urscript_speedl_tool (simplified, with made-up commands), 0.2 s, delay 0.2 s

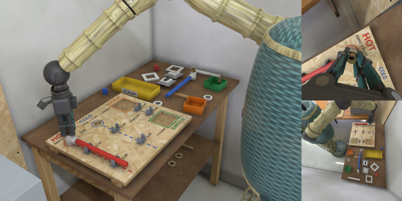R -331 639 906, 0 100 0, -16 0 99, 22. Base. Camera 739, -2 50 87, 100 3 0

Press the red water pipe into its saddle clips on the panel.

speedl(in_tool([-0.001, 0.004, 0.042, 0.00, 0.00, 0.00]), a=5)
rq_move(252)
set_base([0.000, 0.000, 0.00])
